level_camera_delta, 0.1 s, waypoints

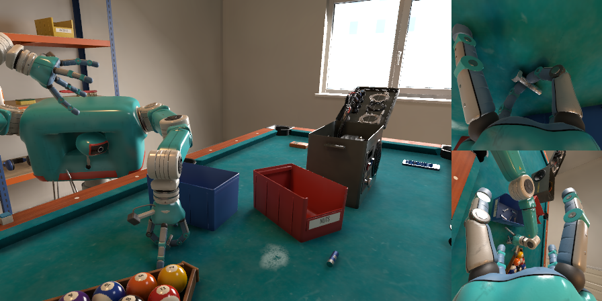R -382 58 837, 82 45 34, 50 -31 -80, 126, tips 0 -73 123, 72 0 123, 0 72 123, -72 0 123. L -142 433 661, -1 100 0, -100 -1 2, 6, tips 0 9 111, 92 0 112, 0 -10 111, -92 0 113. Camera 433, 0 27 96, 100 0 0

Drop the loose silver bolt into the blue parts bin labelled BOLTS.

R500501500500500500500 L500485500500499500494t500497498i495500504m500506497r505500504
